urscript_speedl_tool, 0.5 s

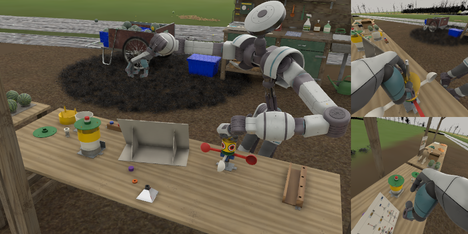R -227 632 1787, -6 93 -36, -99 0 16, 20, tips 24 30 133, 25 87 135, 8 54 93. L 319 898 1511, 31 87 37, 75 1 -66, 8, tips 24 -37 133, 27 -75 135, 9 -56 79. Base. Camera 1085, 1 45 89, 100 -1 0

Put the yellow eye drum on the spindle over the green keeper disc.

speedl(in_tool([0.000, 0.000, 0.000, 0.00, 0.00, 0.00]), a=5) # right
rq_move(211) # right
set_thumb([0.000, 0.000, 0.000]) # right
set_index([0.000, 0.000, 0.000]) # right
set_middle([0.000, 0.000, 0.000]) # right
speedl(in_tool([-0.006, 0.000, 0.011, 0.00, 0.00, 0.00]), a=5) # left
rq_move(255) # left
set_thumb([0.000, 0.000, 0.000]) # left
set_index([-0.001, -0.001, -0.002]) # left
set_middle([0.000, 0.000, 0.000]) # left
set_base([0.000, 0.000, 0.000])
